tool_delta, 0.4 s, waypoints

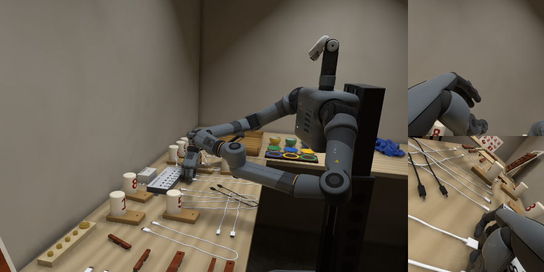R -45 606 1403, 0 100 1, -32 1 -95, 14, tips 17 25 108, 26 68 109, 6 43 75, -13 41 67. L -16 349 1229, -32 36 87, 82 57 6, 34, tips 17 -22 124, 26 -72 124, 6 -72 125, -13 -40 67. Base. Camera 607, 1 26 97, 100 -3 0

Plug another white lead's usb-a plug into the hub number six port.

R501500502500500500493t500505500i500495500m500500500r500500500 L500500500500500500499t500500500i500500500m500500500r500500499 B500500500
